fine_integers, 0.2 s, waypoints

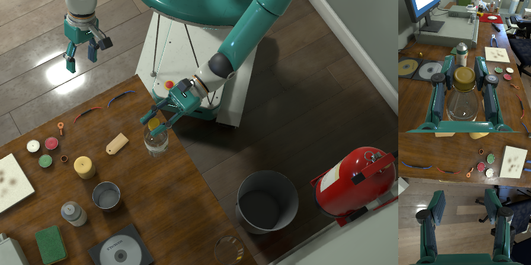R 537 -219 290, 43 -2 -90, 77 -51 38, 58. L 663 0 295, 78 -60 -17, -61 -80 0, 29. Camera 1059 163 1531, -31 -3 -95, -23 97 4
53663,-21890,28989,24871,14043,5381,5762,66269,25,29511,20237,-6809,16973,2939

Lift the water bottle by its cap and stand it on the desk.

53656,-21889,28985,24849,14078,5343,5762,70262,2242,29657,20591,-6329,17257,13
